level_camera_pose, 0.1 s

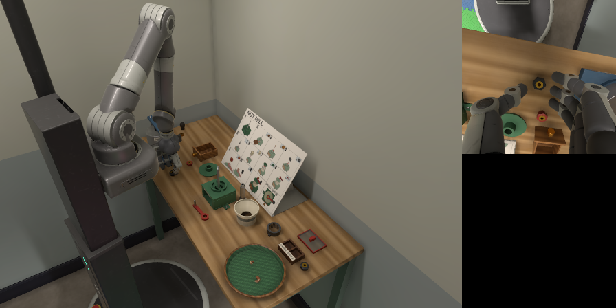R -289 1010 1249, 0 100 0, -61 0 79, 44, tips 0 -35 176, 30 32 178, 0 32 178, -30 32 178. Camera 1863, -1 60 80, 100 1 0
R428753562500600500439500579044t500500500i500500500m500500500r500500500

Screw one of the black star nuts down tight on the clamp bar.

R428755562
